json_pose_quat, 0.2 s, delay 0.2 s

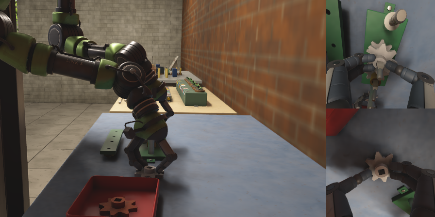R 380 -226 10, 1 0 -100, -80 59 -1, 35, tips 0 -26 129, 12 25 131, -12 26 131. L 381 27 62, 0 0 -100, 99 11 0, 18, tips 0 18 128, 12 -18 130, -12 -18 130. Base. Camera 388 -1014 320, 3 98 -18, 100 -2 2
{"right": {"position": [0.380, -0.226, 0.010], "rotation": [0.001, -0.450, 0.893, -0.003], "gripper": 0.035, "thumb": [0.000, -0.026, 0.129], "index": [0.012, 0.025, 0.131], "middle": [-0.012, 0.026, 0.131]}, "left": {"position": [0.381, 0.027, 0.062], "rotation": [0.002, -0.667, -0.745, 0.001], "gripper": 0.018, "thumb": [0.000, 0.018, 0.128], "index": [0.012, -0.018, 0.130], "middle": [-0.012, -0.018, 0.130]}, "base": [0.000, 0.000, 0.000]}

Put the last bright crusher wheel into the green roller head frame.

{"right": {"gripper": 0.021, "thumb": [0.000, -0.017, 0.129], "index": [0.012, 0.019, 0.131], "middle": [-0.012, 0.019, 0.130]}, "left": {"position": [0.380, 0.027, 0.062], "gripper": 0.022, "thumb": [0.000, 0.020, 0.128], "index": [0.012, -0.021, 0.130], "middle": [-0.012, -0.020, 0.130]}}
